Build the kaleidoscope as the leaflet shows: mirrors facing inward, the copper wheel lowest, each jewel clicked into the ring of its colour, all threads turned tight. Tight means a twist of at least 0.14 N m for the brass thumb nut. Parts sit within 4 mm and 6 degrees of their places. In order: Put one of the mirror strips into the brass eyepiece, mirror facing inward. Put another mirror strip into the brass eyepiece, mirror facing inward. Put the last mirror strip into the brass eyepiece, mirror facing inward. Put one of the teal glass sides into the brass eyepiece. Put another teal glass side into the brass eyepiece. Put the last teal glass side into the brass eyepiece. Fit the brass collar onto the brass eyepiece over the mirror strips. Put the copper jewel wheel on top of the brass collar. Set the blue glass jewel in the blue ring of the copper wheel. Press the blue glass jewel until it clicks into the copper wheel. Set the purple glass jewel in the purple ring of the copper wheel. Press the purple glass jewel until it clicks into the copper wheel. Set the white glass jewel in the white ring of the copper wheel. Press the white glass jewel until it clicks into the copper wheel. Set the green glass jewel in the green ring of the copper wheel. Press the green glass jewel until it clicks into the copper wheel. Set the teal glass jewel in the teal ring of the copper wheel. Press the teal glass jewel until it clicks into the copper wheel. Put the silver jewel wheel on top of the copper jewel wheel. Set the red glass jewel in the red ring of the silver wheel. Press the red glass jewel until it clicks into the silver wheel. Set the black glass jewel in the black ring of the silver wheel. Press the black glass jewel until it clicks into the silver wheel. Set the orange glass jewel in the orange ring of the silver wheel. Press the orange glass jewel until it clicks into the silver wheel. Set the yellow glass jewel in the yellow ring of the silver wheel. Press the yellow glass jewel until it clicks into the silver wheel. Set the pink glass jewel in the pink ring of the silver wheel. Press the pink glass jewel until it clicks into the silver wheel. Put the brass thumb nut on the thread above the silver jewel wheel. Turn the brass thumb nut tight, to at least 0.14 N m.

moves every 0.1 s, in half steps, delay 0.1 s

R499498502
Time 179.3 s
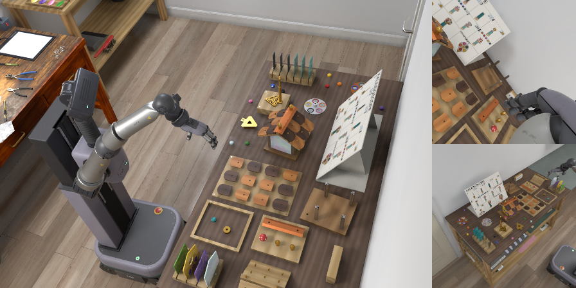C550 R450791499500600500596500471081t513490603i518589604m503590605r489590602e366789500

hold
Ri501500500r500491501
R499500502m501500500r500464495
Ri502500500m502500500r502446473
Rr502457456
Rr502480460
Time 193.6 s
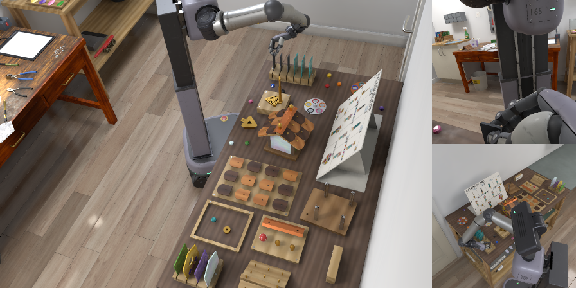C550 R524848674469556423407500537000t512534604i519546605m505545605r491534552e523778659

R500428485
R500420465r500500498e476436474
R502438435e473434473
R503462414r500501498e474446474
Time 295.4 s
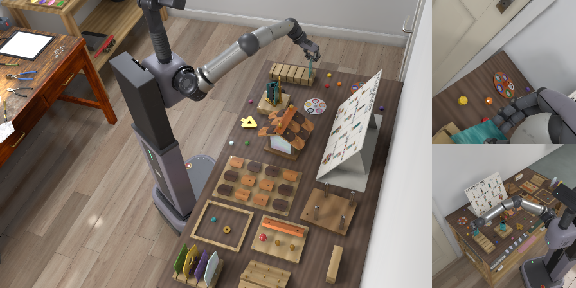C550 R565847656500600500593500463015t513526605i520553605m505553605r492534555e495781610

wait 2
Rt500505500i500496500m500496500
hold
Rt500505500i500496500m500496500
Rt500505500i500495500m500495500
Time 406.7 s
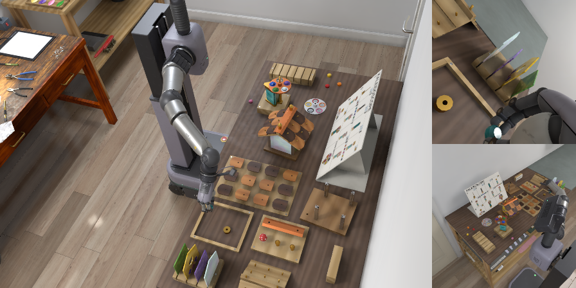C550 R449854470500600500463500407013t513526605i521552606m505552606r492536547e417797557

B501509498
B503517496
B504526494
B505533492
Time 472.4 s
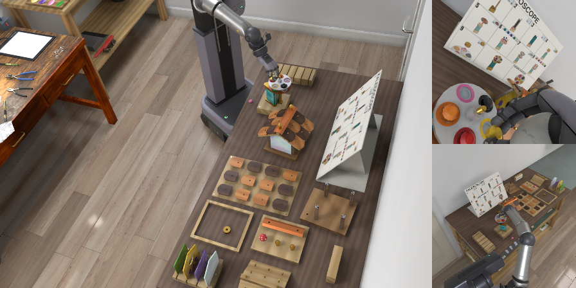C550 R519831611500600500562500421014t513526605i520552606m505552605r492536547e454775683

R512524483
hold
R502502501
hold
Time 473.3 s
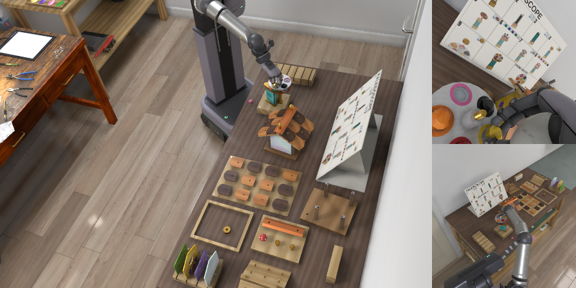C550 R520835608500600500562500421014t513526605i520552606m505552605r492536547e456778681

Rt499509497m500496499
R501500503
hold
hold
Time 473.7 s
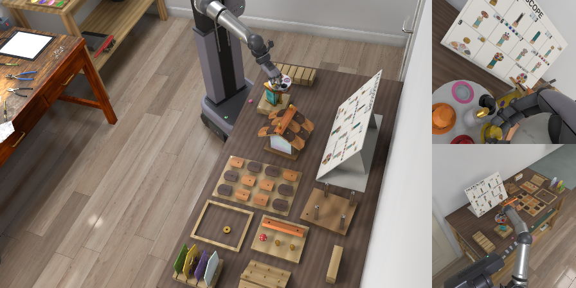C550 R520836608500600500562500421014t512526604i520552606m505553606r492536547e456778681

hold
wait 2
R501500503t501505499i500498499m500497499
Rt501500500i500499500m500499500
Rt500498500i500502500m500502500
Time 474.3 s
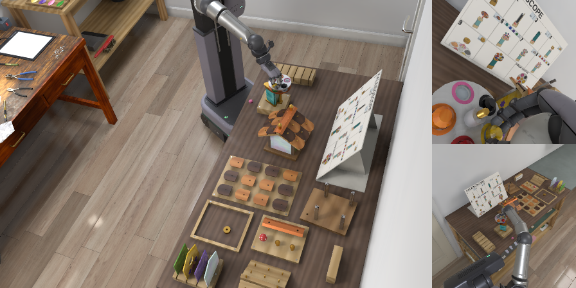C550 R520836608500600500562500421014t512526604i520552605m505553606r492536547e456778681

R499494502t500497500i500503500m500503500
R499486502t500497500i500504500m500504500
R502476501t500495500i500507500m500507500r500499502
R507476494i500505500m500505499r500499504
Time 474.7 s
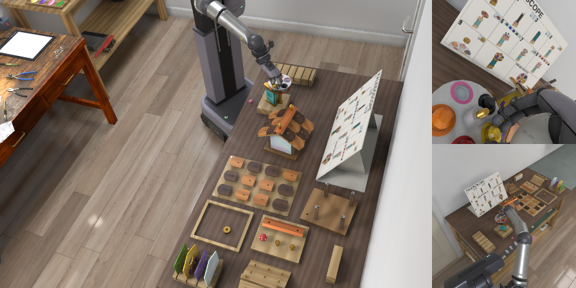C550 R520835608500600500562500421021t512522604i520556606m505557606r492536547e456778681

R513480486t501497500m500502499r500498505
R517492481t501499500r500499505
R517498481r500499504
Rr500500503
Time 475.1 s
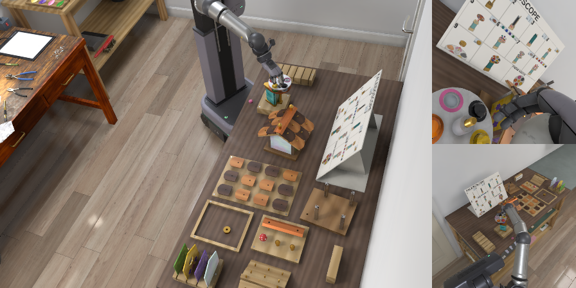C550 R522832605500600500562500421028t512519604i520560606m505560605r492534553e460782680

Rr500500502
hold
hold
hold
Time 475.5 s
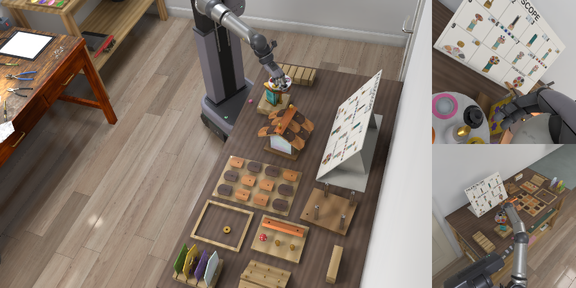C550 R523833604500600500562500422028t512519604i520560606m505560605r492534555e461783680

R499502502
R500506500
R499512502
R499516502
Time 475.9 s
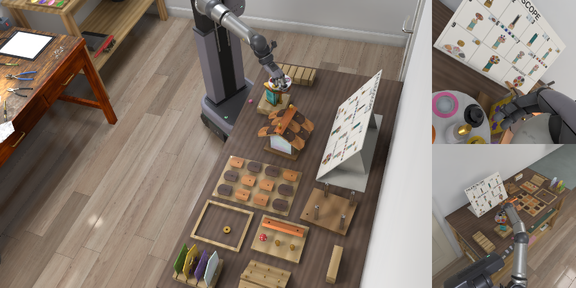C550 R523833604500600500562500421028t512519604i520560606m505560605r492534555e461783680

R499520502
R500526500
R501526498
R501526498
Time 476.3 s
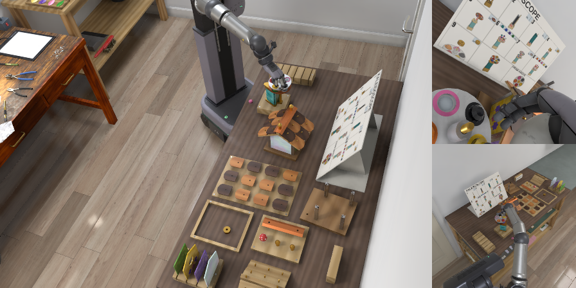C550 R523834604501600499562499421027t512520604i520560606m505560605r492534555e461784679

hold
Rt500498501
Rt500497501
hold
R503528499
R503534499t500496502
R503536499
R502536496t501495502
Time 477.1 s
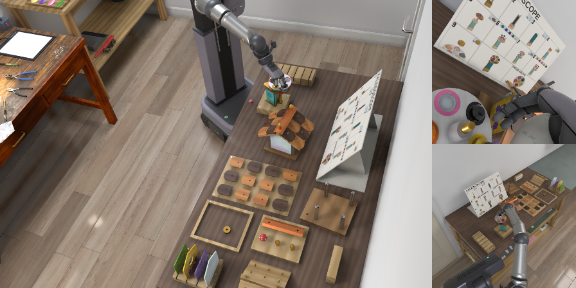C550 R523834604501600499562499421026t512521604i520560606m505560605r492534555e461784679

hold
Rt502493501
hold
hold
R499504497t501493502
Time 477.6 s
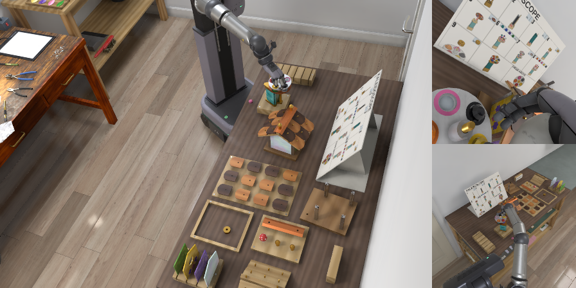C550 R523834604501600499562499421027t513520604i520560606m505560605r492534555e461784679

R490478498501494503500
R453478497499480502500
R410486500498464499500t500498500
R379516517499448497500t499503499
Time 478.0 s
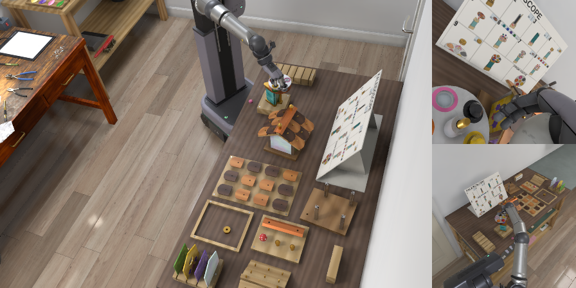C550 R519832603499600500567501425033t513514606i520560606m505560605r492534555e454782679

R376542533501436498500t499504499e352528483
R396560563500426500500t499504499
R419568591500420500500
R443580604500420500500
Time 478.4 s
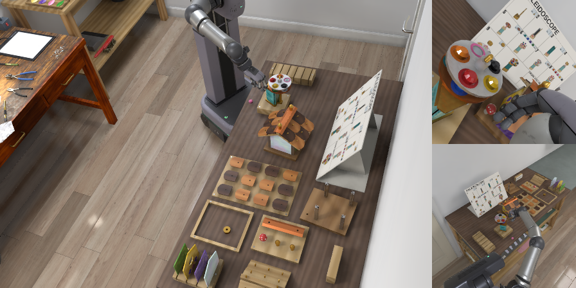C550 R499840610500600500589500455029t513518605i520560606m505560605r492534555e430787677

R460594601500422500500
R478606575500432500500
R487608549502444501500
R495598526502460501500
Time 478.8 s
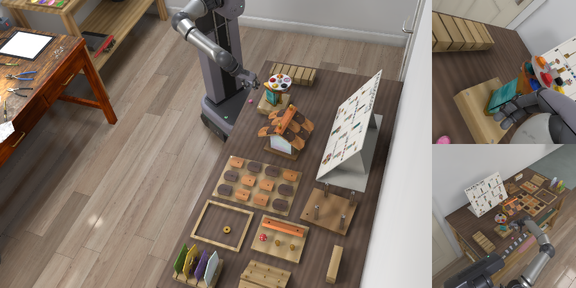C550 R492853624500600499600500493028t512519605i520560606m505560605r492534555e421794677

R496580514500472500500
R499550506500484500500
R498524504500492500500
hold
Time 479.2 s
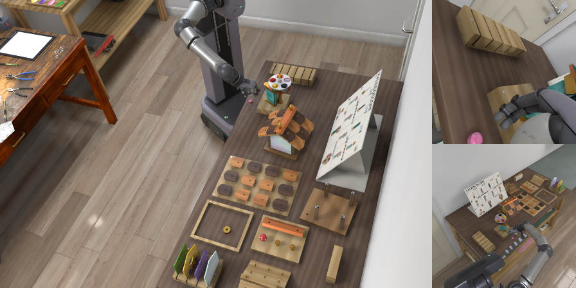C550 R491868627500600500599500513028t512519605i520560606m505560605r492534555e423800675

hold
hold
R502518501
R502536501
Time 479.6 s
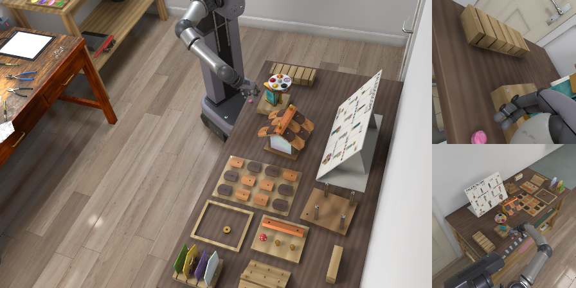C550 R491870627500600500599500514028t512519605i520560606m505560605r492534555e424801674

R500544500
R500538500
R499524502
hold
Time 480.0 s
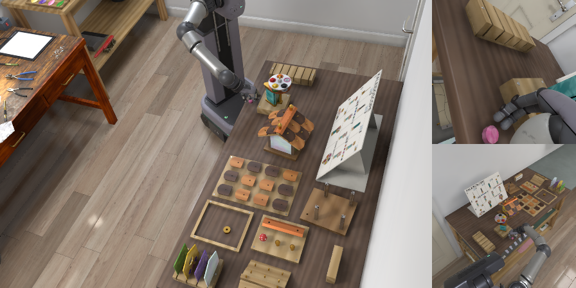C550 R491876627500600500599500514028t512519605i520560606m505560605r492534555e425804674

hold
hold
Rt500505500i500495500m500496500
R501498503i500494500m500495500
Rt500505500i500494500m500495500
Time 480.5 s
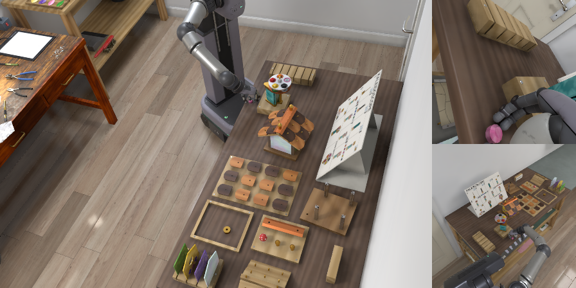C550 R491877627500600500599500514022t513522605i520556606m505557605r492534555e425804673

Rt500505500i500494500m500495500
Rt500505500i500494500m500495500
Rt500501500i500493500m500495500
Rt500504499i499497499m500499499
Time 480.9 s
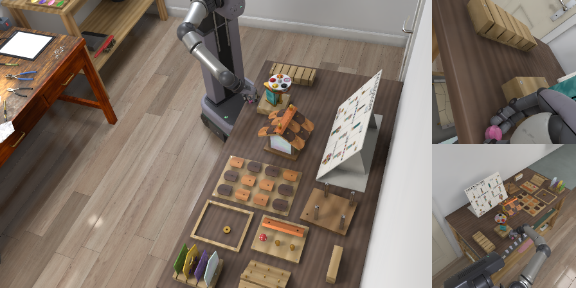C550 R491877627500600500599500514015t512524605i520551606m505552606r492534555e425804673

Rt501509497i499497498m500498498r500500498
R499498502t501512496m500498498
R501486503i499495498m500496499r500500497
R501472503t501509498m500495499
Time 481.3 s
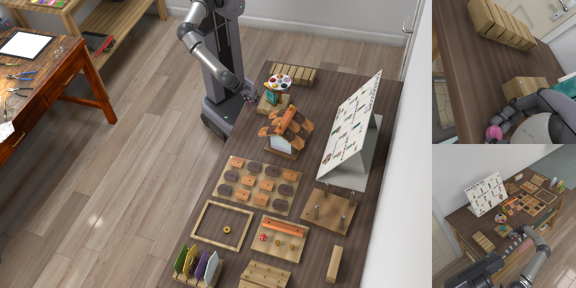C550 R491877627500600500599500514014t513526604i520552606m505553605r492534554e425804673

R501462503i499493498r500500498
R501458503r500500498
R501470503
Rr500500498
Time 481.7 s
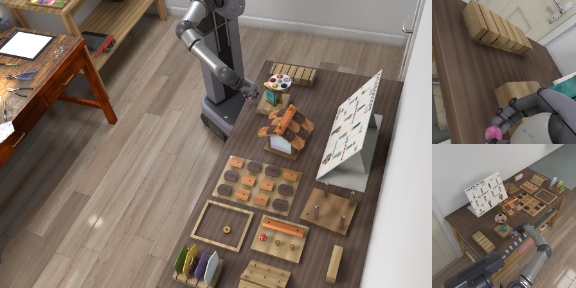C550 R491870627500600500599500514014t512525605i520551605m506552605r492534551e424801674

hold
Ri499495499r500501498
hold
hold
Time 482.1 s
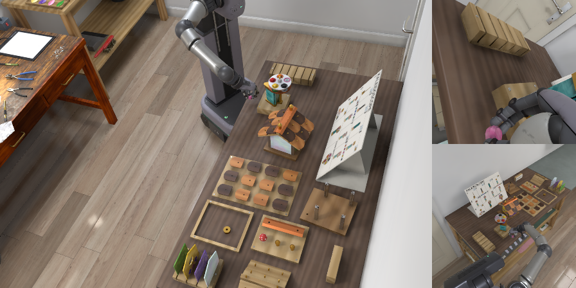C550 R491870627500600500599500514014t512526605i520551606m506552606r492535549e424801674

R502462501500510500500t502510497r500501499
R504426502500522500500
R509390500500538500500e465452524
R515374500500550500500
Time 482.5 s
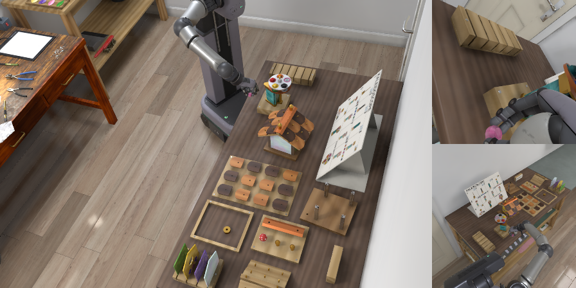C550 R492863627500600500600500507013t513526605i520551606m506553606r492535548e423799675

R523370497500558500500
R533372495500562500500
R545382491500566500500
R560390487500568500500
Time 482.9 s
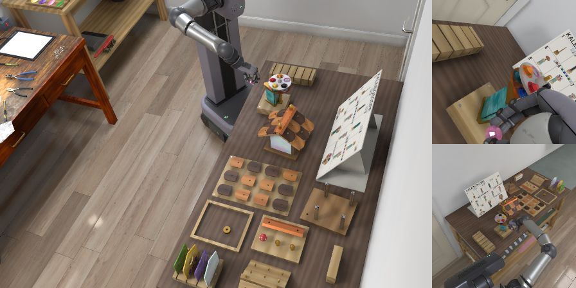C550 R497839625500600500595500469013t513526605i520551606m506553606r492535548e421784681

R581406481498570499500
R599422474498572499500
R618446469500574500500
R633468466500574500500
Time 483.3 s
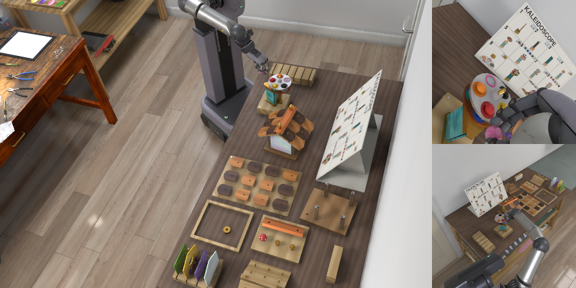C550 R509826622500600500578500437013t513526605i520551606m506553606r492535548e433772684

R629502469498566499500
R614530474498556499500
R580552483498542499500e606546503
R546560490498530499500
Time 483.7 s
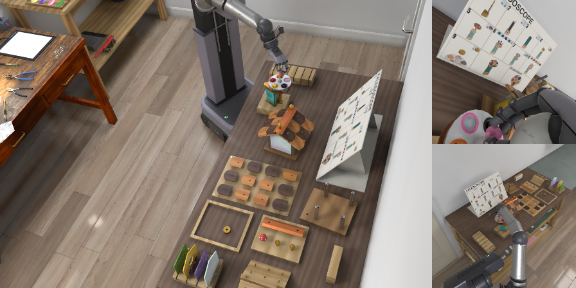C550 R531828616499600500546500411013t513526605i520551606m506553606r492535548e466773688

R519546497498518499500
hold
hold
hold
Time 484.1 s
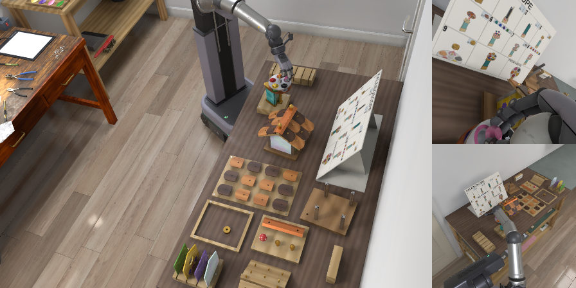C550 R534834615500600499539500408013t513526605i520551606m506552606r492535548e470776687

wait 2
R500502504
R500504509
R500506509
R501506507
